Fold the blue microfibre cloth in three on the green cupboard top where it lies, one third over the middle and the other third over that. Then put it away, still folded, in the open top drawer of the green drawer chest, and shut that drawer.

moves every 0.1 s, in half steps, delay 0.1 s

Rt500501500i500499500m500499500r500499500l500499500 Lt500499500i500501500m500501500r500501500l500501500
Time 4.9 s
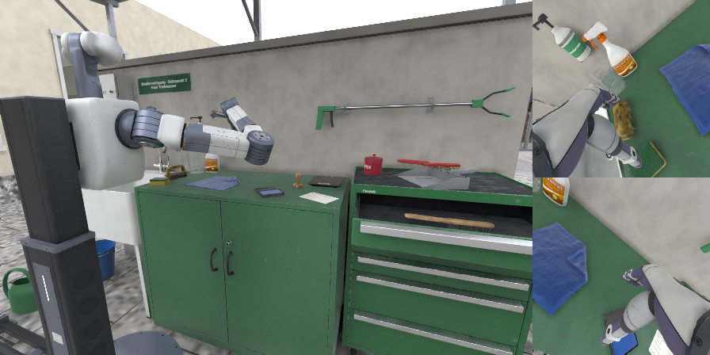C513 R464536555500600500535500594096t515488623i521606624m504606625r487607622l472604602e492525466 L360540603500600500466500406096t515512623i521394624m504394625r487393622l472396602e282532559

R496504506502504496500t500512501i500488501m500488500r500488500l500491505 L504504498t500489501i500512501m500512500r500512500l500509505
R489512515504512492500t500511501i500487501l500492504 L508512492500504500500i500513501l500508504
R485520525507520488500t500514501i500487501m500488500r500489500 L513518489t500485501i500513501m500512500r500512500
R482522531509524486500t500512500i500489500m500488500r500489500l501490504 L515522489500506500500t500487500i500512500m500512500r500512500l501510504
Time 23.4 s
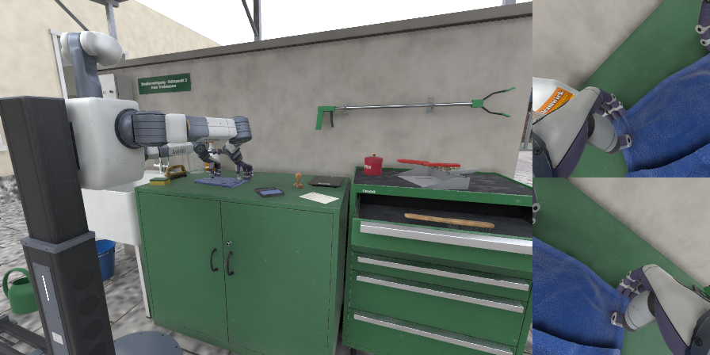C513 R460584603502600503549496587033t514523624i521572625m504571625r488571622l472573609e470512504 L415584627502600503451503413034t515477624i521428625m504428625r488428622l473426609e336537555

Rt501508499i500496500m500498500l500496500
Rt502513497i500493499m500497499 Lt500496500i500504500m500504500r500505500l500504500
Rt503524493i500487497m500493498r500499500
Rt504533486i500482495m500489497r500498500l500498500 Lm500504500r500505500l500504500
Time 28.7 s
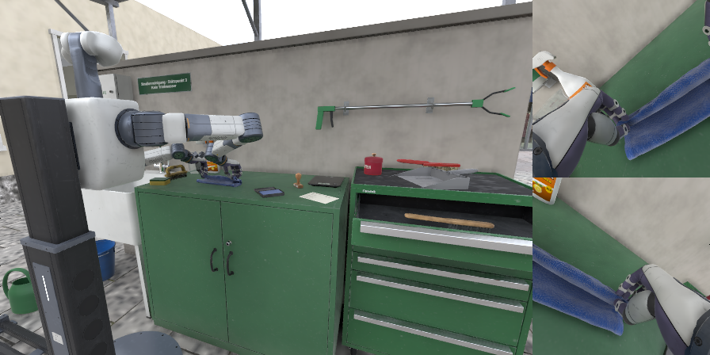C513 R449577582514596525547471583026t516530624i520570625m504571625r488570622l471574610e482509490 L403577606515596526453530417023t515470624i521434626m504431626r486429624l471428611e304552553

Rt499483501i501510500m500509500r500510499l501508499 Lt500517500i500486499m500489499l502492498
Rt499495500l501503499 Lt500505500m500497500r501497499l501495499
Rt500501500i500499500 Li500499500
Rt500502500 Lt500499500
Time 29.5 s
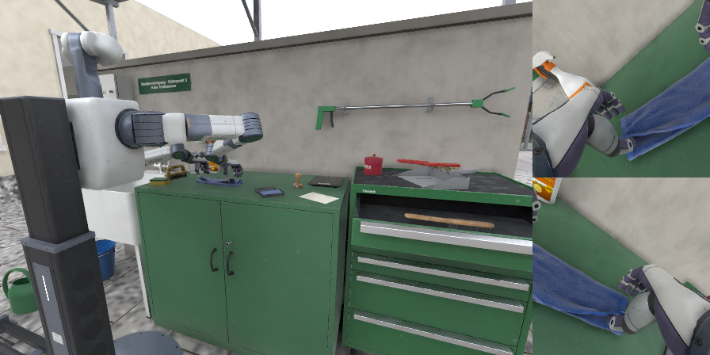C513 R449577582514596525547471583050t515514624i521580625m504580625r488579621l473582609e482509490 L403577606515596526453529417050t515486624i521421626m504420625r487420621l473418610e304552553

L498500498
L498498498
hold
R497498490496500502500 L494498492496500502500
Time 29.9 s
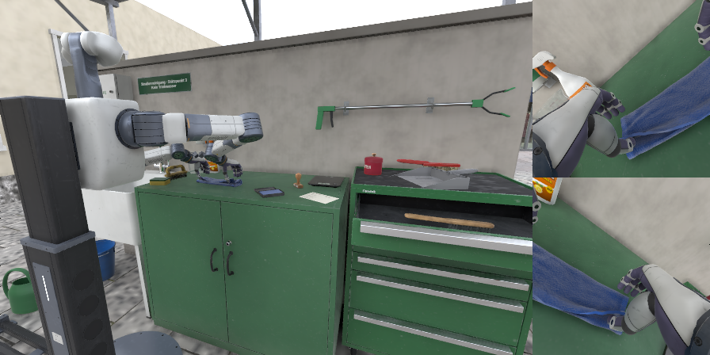C513 R449577582514596525547471583050t515514624i521580625m504580625r488579621l473582609e482509490 L403577606515596526453529417050t515486624i521421626m504420625r487420621l473418610e304552553

R487494477490500505500 L487496477490500505500
R482490467486500507500 L482490467485500509500e491486510
R480488465483500509500 L482488465483500511500e493482512
R485484475481500511500 L485482477483500511500
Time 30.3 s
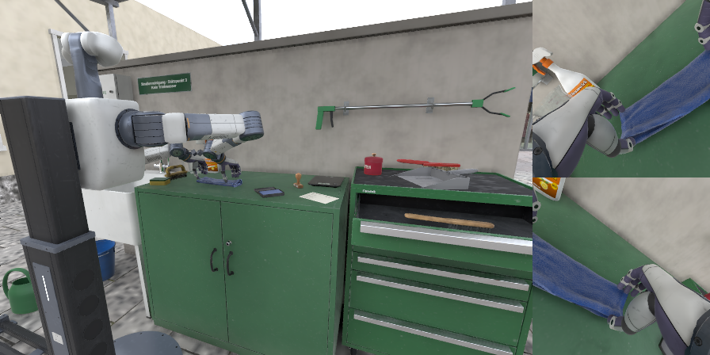C513 R445575576510598517548480585050t515514624i521580625m504580625r488579621l473582609e483506488 L400576600510598517452520415050t515486624i521421626m504420625r487420621l473418610e303550554

R494476494481500511500 L494476492481500509500
R504468508483500509500e496466504 L504468506481500509500
R507464512483500509500 L507464512483500509500
R505468510488500507500 L507468510488500507500
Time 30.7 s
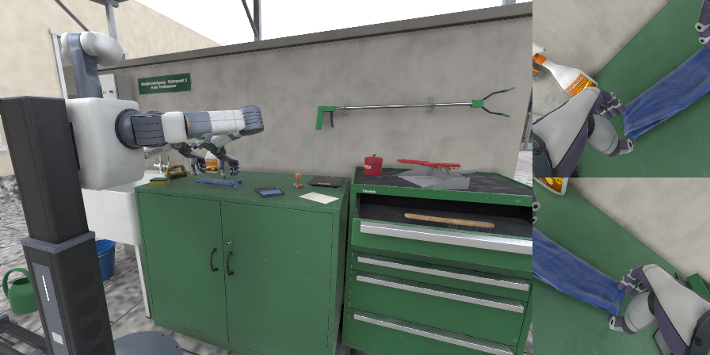C513 R445570575503600505549494587050t515514624i521580625m504580625r488579621l473582609e483500489 L399570600503600505451506413050t515486624i521421626m504420625r487420621l473418610e307545557

hold
R500496500 L502496500
hold
hold
R505520514500498500500 L510520509
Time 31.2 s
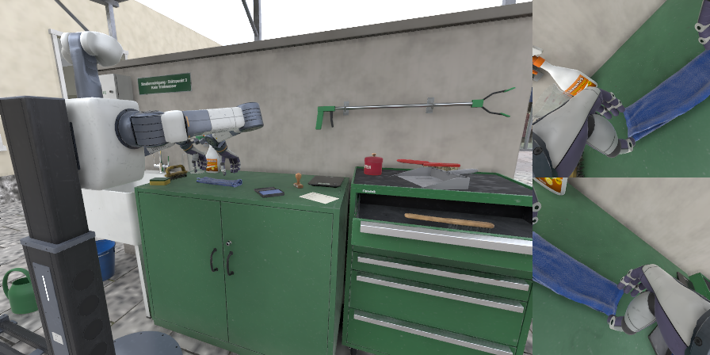C513 R445567576501600502549497587050t515514624i521580625m504580625r488579621l473582609e483499489 L400568600502600502451503413050t515486624i521421626m504420625r487420621l473418610e309543558

R510542527500496500500 L519540515500498500500
R514558533500494500500 L527556520500496502500
R514558531 L525556519
R509552521 L517548511500496500500
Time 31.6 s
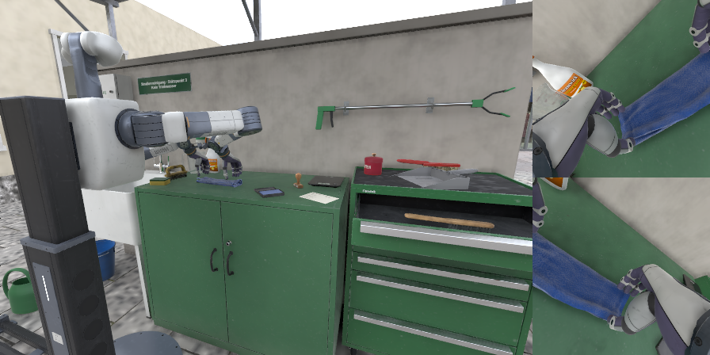C513 R448577582501600502547498588050t515514624i521580625m504580625r488579621l473582609e481504492 L404577604501600502453502412050t515486624i521421626m504420625r487420621l473418610e314546556

R506538508 L508536504
R500528500502498500500 L500528500
R500522498 L498522500
R500514500 L500514500
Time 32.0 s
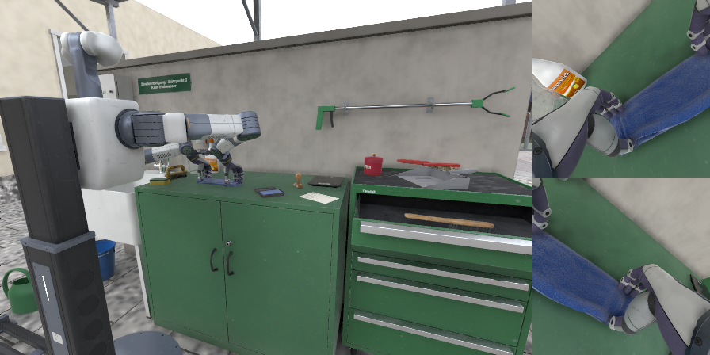C513 R448583583501600503546497589050t515515624i521580625m504580625r488579621l473582609e480508493 L405583604501600502454503411050t515485624i521421626m504420625r487420621l473418610e315548555

Rr500501501
Rm500500501
R500510500498500500500t500505500i500495500m500496501r500495500l500494500 Lt500495500i500505500m500505500r500505500l500503500
hold
Ri500495500m500495500r500495500l500494500 Li500505500m500505500r500505500l500503500
